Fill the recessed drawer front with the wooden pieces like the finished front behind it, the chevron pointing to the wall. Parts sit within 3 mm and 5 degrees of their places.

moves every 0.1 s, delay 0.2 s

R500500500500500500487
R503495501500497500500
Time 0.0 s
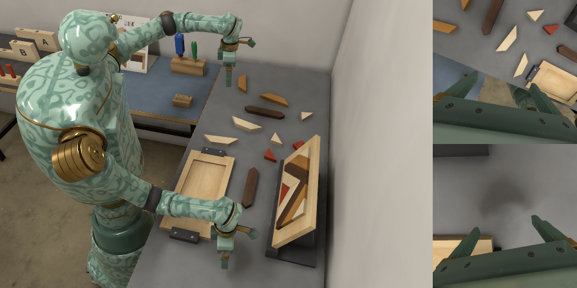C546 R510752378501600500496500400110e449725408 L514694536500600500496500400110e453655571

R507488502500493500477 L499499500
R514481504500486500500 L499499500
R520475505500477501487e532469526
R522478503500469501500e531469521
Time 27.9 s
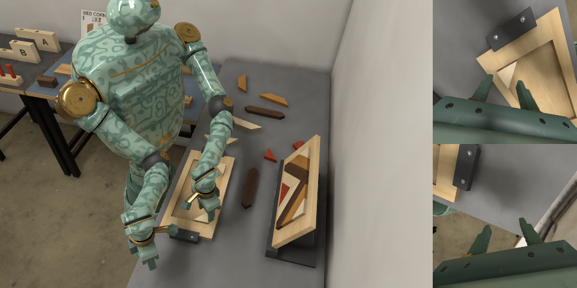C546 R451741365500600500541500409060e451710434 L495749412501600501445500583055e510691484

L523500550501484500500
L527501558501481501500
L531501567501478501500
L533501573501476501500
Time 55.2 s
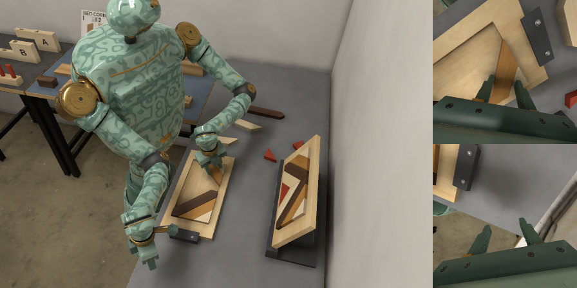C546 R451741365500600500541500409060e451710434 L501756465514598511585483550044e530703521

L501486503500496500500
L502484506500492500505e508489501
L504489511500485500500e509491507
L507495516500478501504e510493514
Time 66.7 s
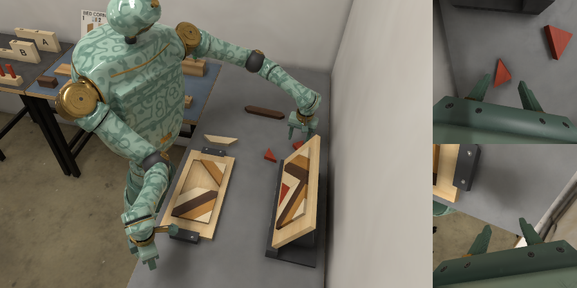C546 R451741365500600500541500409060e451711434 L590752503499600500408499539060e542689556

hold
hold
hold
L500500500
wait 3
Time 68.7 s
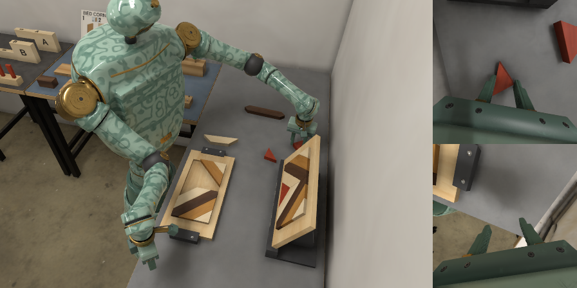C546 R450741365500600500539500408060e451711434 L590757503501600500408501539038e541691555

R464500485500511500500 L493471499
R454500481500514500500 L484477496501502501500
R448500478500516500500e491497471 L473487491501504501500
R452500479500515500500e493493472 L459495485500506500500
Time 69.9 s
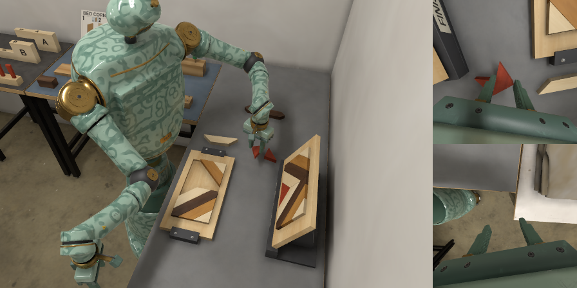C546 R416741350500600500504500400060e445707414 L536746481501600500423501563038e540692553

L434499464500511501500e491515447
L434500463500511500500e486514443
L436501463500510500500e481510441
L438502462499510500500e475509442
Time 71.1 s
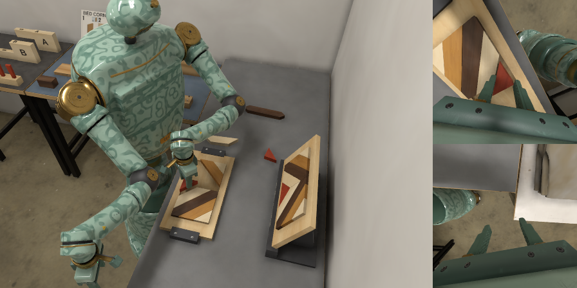C546 R416741350500600500504500400060e445707414 L474750444500600500449500586038e518703500

hold
L500500500
hold
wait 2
L500503501499500500500
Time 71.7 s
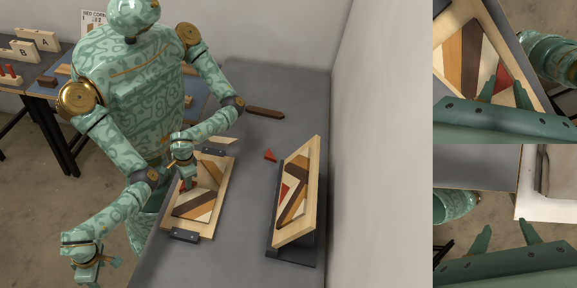C546 R416741350500600500504500400060e445707414 L474750444500600500449500586038e518703500

L500508500
L500511500
L500511500
L500508500
L499504500
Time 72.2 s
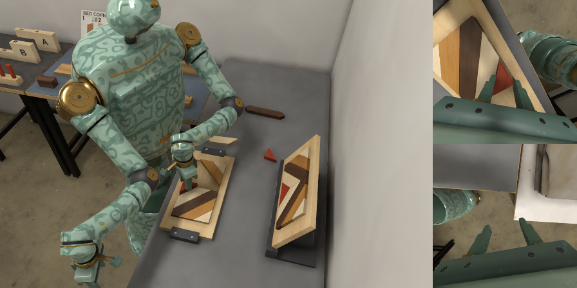C546 R416741350500600500504500400060e445707414 L474755444500600500449500586038e516706502

L498501498
L497500497
hold
L499499499500500500510
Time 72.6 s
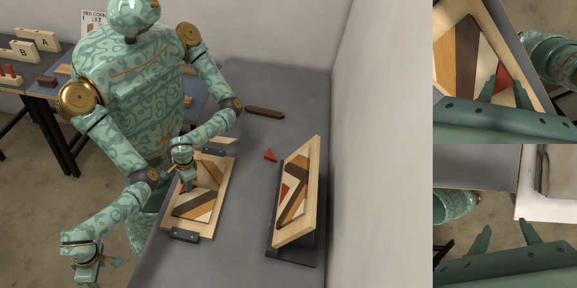C546 R416741350500600500504500400060e445707414 L473756443500600500449500586038e515706501

L500499500500500500505
hold
hold
L500500500
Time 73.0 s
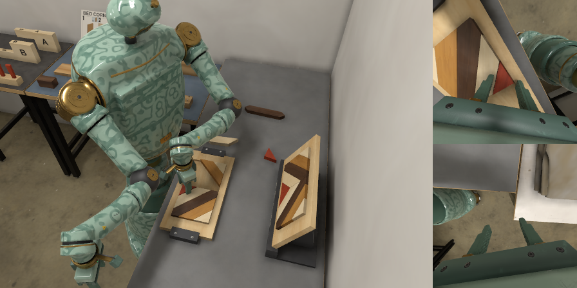C546 R416741350500600500504500400060e445707414 L473756443500600500449500586043e515706501

hold
hold
L499496501
L501491501500501500505
L508487504500505500500
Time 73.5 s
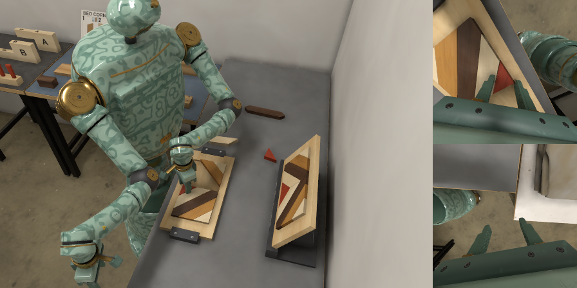C546 R416741350500600500504500400060e445707414 L473755443500600500449500586043e515706501

L516485509500510500504
L529489516500518500500e520497521
L543494523500526499505e524500534
L554499530500533499500e526501546
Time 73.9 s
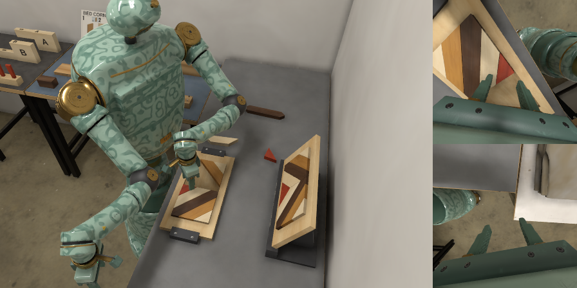C546 R416741350500600500504500400060e445707414 L480750446500600499463501593052e522703505

L562500533500538500503e525499553
L565500535500540500500e521498554
L566500535500540499500e517496553
L565500535500540499500e511495549
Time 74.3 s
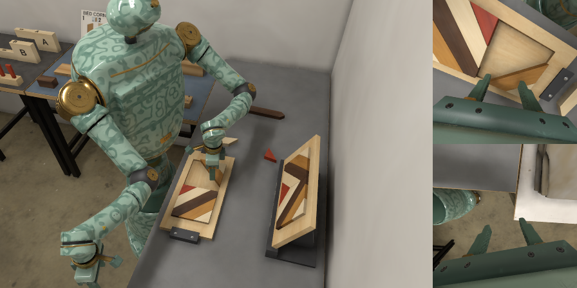C546 R416741350500600500504500400060e445707414 L510749462499600499524501597060e533703527

L566500535500541499500
L565503535500541499500
L563505534500540498500
L556506530500535498500
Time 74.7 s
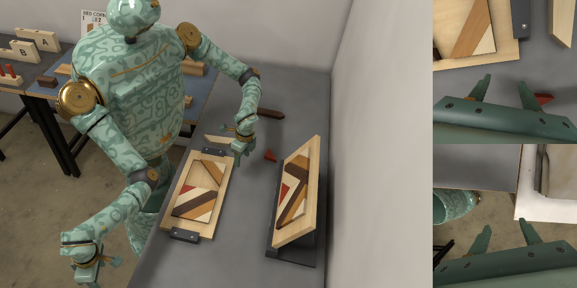C546 R416741350500600500504500400060e445707414 L539750478499600500575501566060e536700547

L545505524500529499500
L531504517500520499500
L519503510500512499500
L508502504500506500500
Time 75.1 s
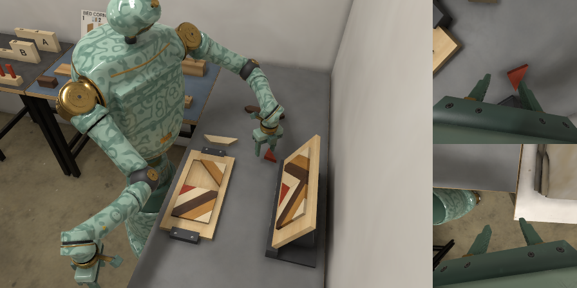C546 R416741350500600500504500400060e445707414 L556752487500600500594500534060e536698556

L502501501
hold
hold
L499500500
hold
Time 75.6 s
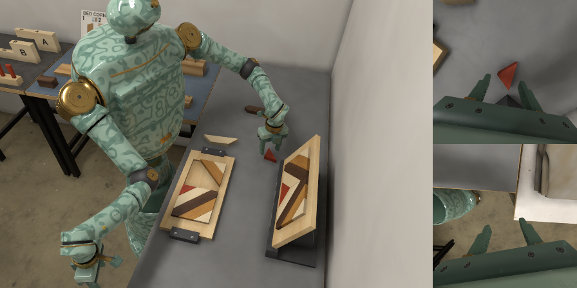C546 R416741350500600500504500400060e445707414 L557753488500600500595500531060e536698557

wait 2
L500506501500500499496
L500512501500500499489
L500514500
L500512500
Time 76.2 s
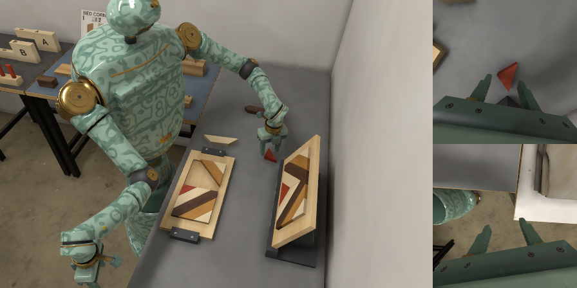C546 R416741350500600500504500400060e445707414 L557755488500600500595499531049e536699557

L500508500
L500504501500500500485
hold
hold
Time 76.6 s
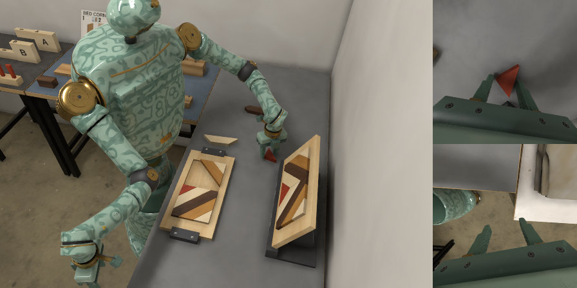C546 R416741350500600500504500400060e445707414 L558759488500600500595499531038e535701556

hold
L499499500500500500494
L499493500e500500501
L500484500e502497502
L497475500
L493471498
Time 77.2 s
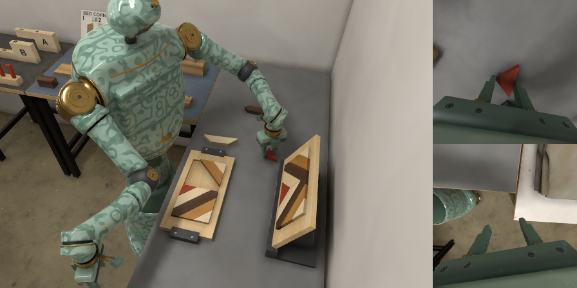C546 R416741350500600500504500400060e445707414 L557756488501600500595499531038e535701556

L482478492500499501500
L469487486500497501500
L454494479500496500500
L441498473500496500500
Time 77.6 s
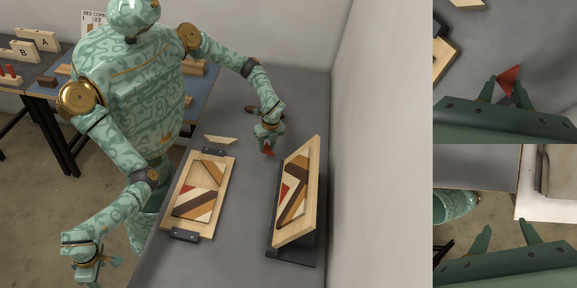C546 R416741350500600500504500400060e445707414 L550747484500600500594500533038e537697555

L433499470500495501500
L430500468500494501500e494511459
L429500467500494501500e490512452
L430500468500495501500e487510449
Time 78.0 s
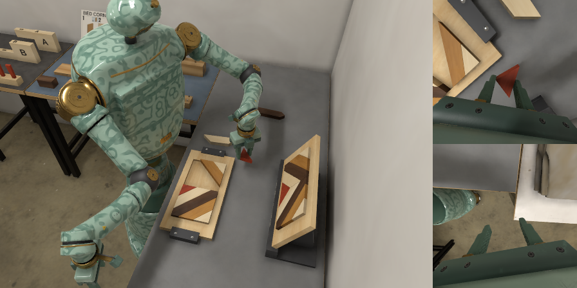C546 R416741350500600500504500400060e445707414 L522746471501600500592499540038e536701541

L431502469500495501500e482508447
L432505470500494500500e476508447
L440506473500495500500e473508453
L451505477499496501500e474507464
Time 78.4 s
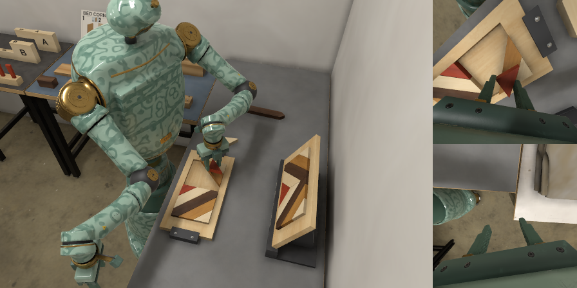C546 R416741350500600500504500400060e445707414 L492748458501600500588499547038e528705518

L466504484499497501500e480505477
L479504491e486504487
L491503497
L498501499500499500500
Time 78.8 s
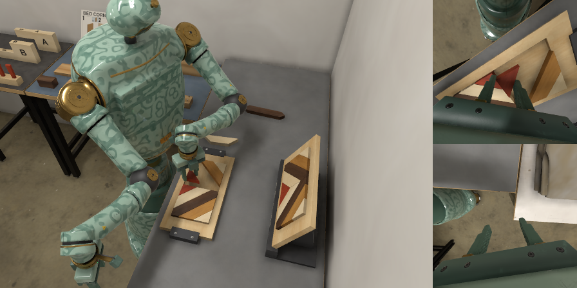C546 R416741350500600500504500400060e445707414 L475750450500600500586500551038e519707506

hold
hold
L500500501
hold
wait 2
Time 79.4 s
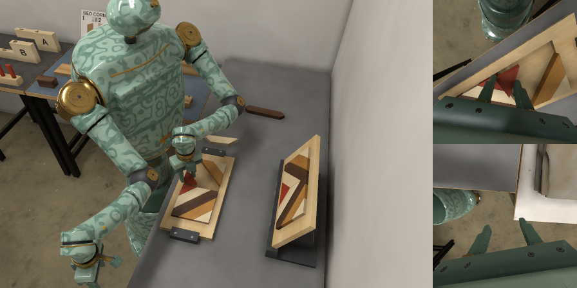C546 R416741350500600500504500400060e445707414 L475751450500600500586500551038e519707506

L501505501497500504500
L501510501494500508500
L501511502494500509500
L501510501495500508500
L500508500497500505500
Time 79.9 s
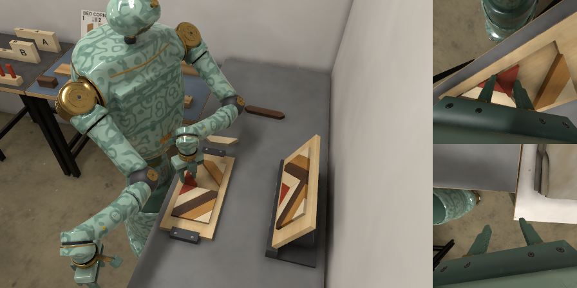C546 R416741350500600500504500400060e445707414 L476754450491599494585511551038e518712514

L500504500498500501510
L500501500499500500505
hold
L500500501
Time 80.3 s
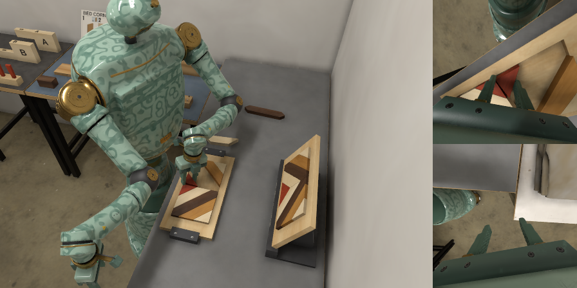C546 R416741350500600500504500400060e445707414 L476756450487599491585516550047e517715517

hold
L497500499
L494500497
L495499497
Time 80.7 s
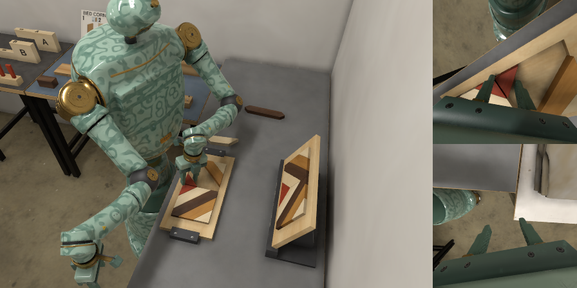C546 R416741350500600500504500400060e445707414 L475757450487599491585516551043e517715517

L498499499
hold
hold
L500499501
L501498501
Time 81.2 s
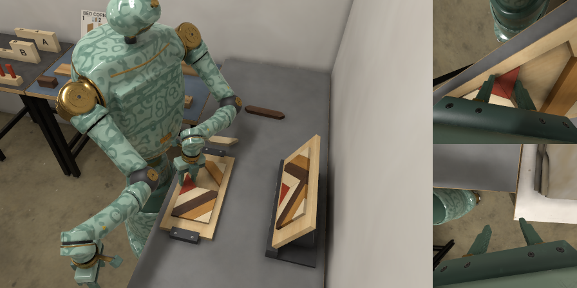C546 R416741350500600500504500400060e445707414 L474756449487599491585516551043e516715516

L501494501
L501490502500500500505
L507486505501497500500e507495501
L516485509501494499504
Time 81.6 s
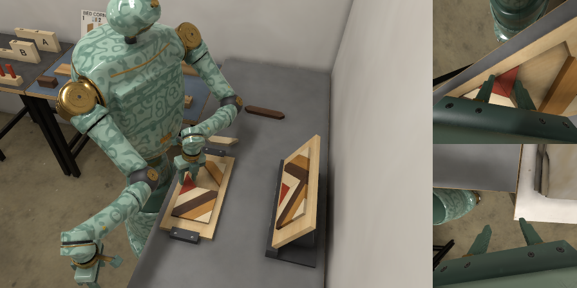C546 R416741350500600500504500400060e445707414 L475754450487599491585516551048e518714516

L528489518501490498500
L537495527502485498504
L543498538503481498500e523491543
L543500546504479497504e520490551
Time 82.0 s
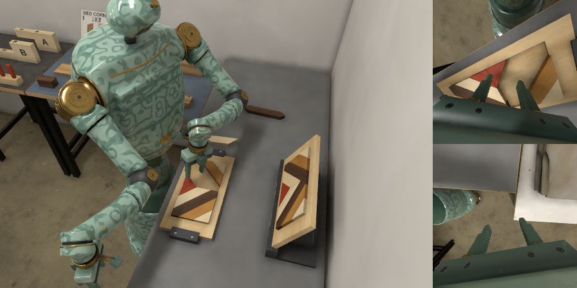C546 R416741350500600500504500400060e445707414 L486749457490599491576513563056e526710524

L538500552504477497500e517487556
L532501556504476498500e513485559
L523503561505477498500e507484561
L515505563505478499500e500482561
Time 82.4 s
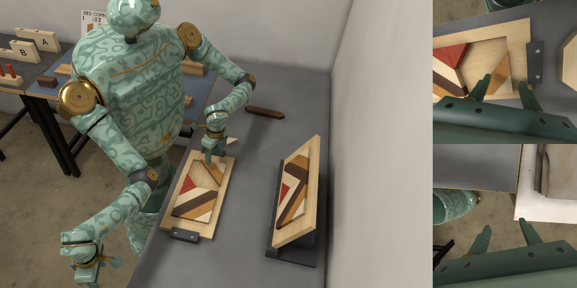C546 R416741350500600500504500400060e445707414 L504749482497600494547507588060e533705548

L508506558504480499500
L503507551504484499500
L500505535503489500500
L499504522502493500500
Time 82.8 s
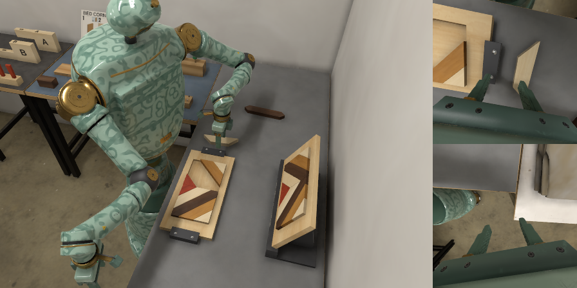C546 R416741350500600500504500400060e445707414 L507752506500600499522501598060e532697573

L499502510
L499501503
hold
L500501500
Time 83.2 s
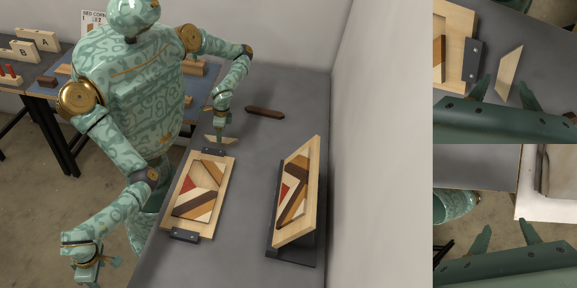C546 R416741350500600500504500400060e445707414 L507753510500600500518500598060e530694578

hold
hold
hold
L500506501500500500496
L500512501500500500489
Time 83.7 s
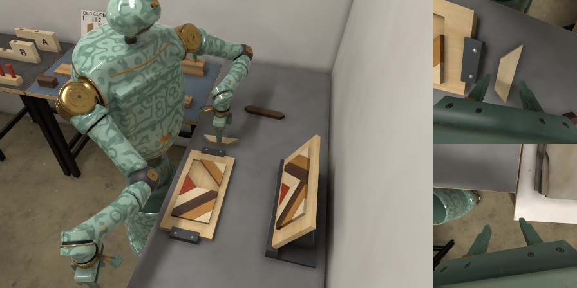C546 R416741350500600500504500400060e445707414 L507753510500600500518500598060e530694578

L499514500
L500513500
L500508500
L500503501500500500485
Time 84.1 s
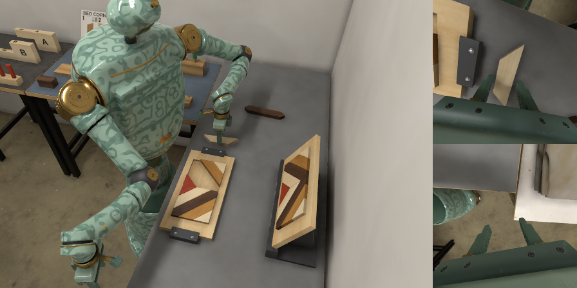C546 R416741350500600500504500400060e445707414 L507759510500600500518500598049e529697578

hold
hold
hold
L499499500500500500493
L499493500500500500504
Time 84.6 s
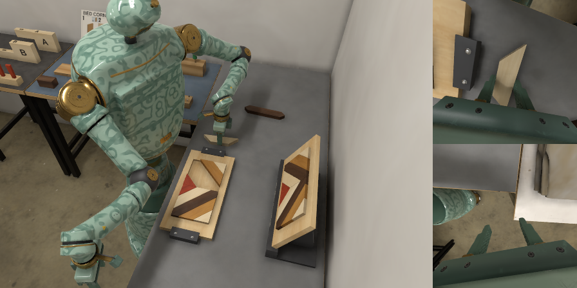C546 R416741350500600500504500400060e445707414 L507759510500600500518500598039e529697578

L500485500
L503476498
L506471492500502500500
L514477480500506500500
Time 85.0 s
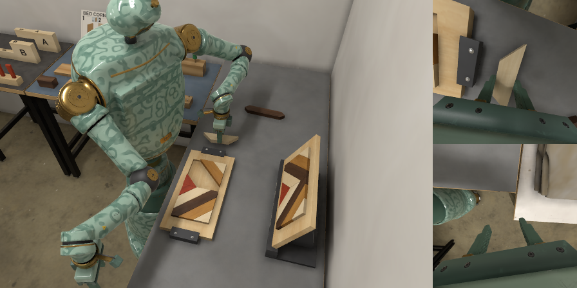C546 R416741350500600500504500400060e445707414 L508752509500600500518500598038e530694578

L523486466500509500500
L528494451500513500500
L528498442500517499500e509515446
L518499440499520499500
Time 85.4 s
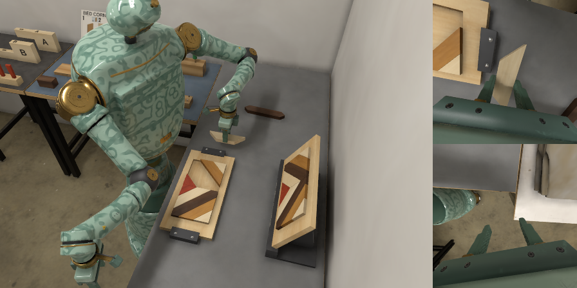C546 R416741350500600500504500400060e445707414 L516747496500600500531500595038e536695565

L506499442499521499500
L490499449499521499500
L474500455499521499500
L457503463499521500500e485512454
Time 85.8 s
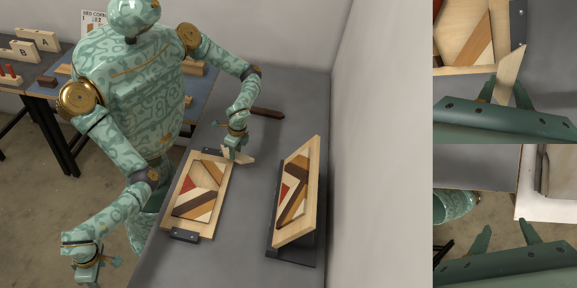C546 R416741350500600500504500400060e445707414 L520746471500600501558500581038e537700540

L445505471499520500500e480514458
L439506479499518500500e478514462
L442506486499515500500e478511468
L455505492500510500500e482508477
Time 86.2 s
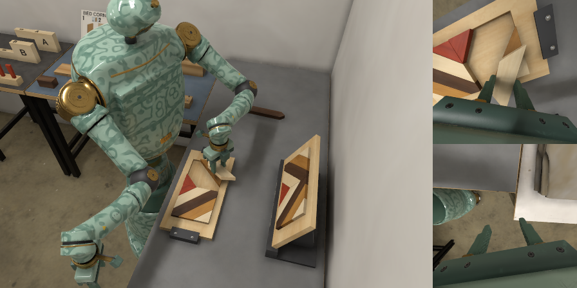C546 R416741350500600500504500400060e445707414 L495749457500600500581500558038e529705521

L472503497500506500500
L486502499
hold
hold
